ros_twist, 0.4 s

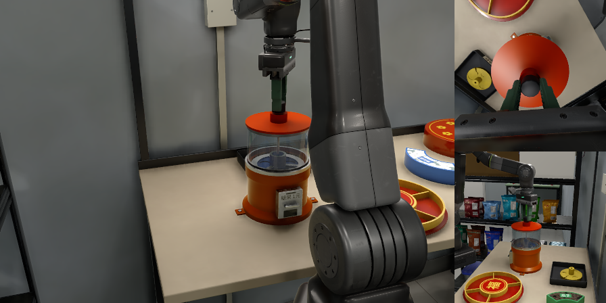R 296 -425 1072, 0 0 -100, -1 100 0, 31. Camera 35 536 1364, 35 -86 -38, -93 -37 -3

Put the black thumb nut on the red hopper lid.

twist: {linear: {x: -0.001, y: 0.000, z: -0.001}, angular: {x: -0.01, y: -0.01, z: -2.10}}
gripper: {position: 0.000}
